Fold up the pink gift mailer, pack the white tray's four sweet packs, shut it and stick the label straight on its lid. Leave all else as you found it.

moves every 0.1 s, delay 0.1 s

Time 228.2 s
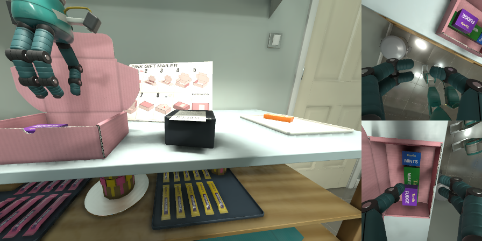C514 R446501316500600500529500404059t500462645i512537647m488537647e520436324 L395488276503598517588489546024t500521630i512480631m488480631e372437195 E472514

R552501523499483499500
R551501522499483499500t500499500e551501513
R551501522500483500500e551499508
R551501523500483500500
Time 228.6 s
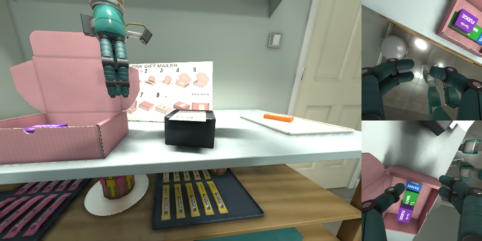C514 R468501326499600500552500415060t500461645i512538647m488538647e543436330 L395488276503598517588489546024t500521630i512480631m488480631e372437195 E472514

R552501523500483499500
R551501522500483499500t500499500i500501500m500501500
R551501522500483499500
R551501522500483499500
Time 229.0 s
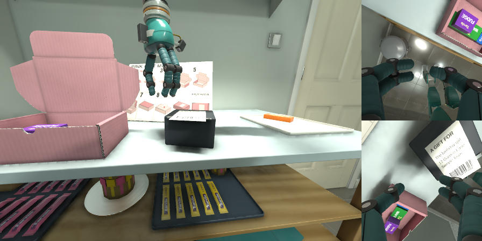C514 R488502334500600500570500428060t500461645i512538647m488538647e559439331 L395488276503598517588489546024t500521630i512480631m488480631e372437195 E472514

R551501522500483500500
R551501522500483500500i500501500m500501500e544505486
R551501522500483499500e541505484
R551501522500483499500e537506483
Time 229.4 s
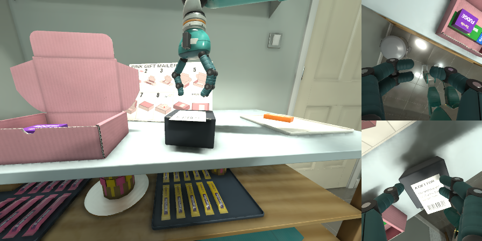C514 R513502345500600500587500451061t500460645i512539647m488539646e584443324 L396488276503598517588489546024t500521630i512480631m488480631e372437195 E472514

R551501522500483499500e537507481
R551500522500483500500t500499500i500501500m500501500e532506481
R551501522500482500500
R551501523500482500500
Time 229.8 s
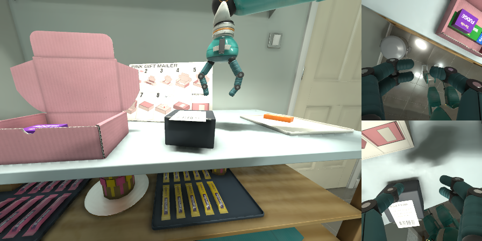C514 R535503354500600500597500474062t500460645i512539646m488539646e599446316 L396488276503598517588489546024t500521630i512480631m488480631e372437195 E472514

R551501523500483499500
R551501522500483499500i500501500
R551501522500483500500
R551501522500483500500
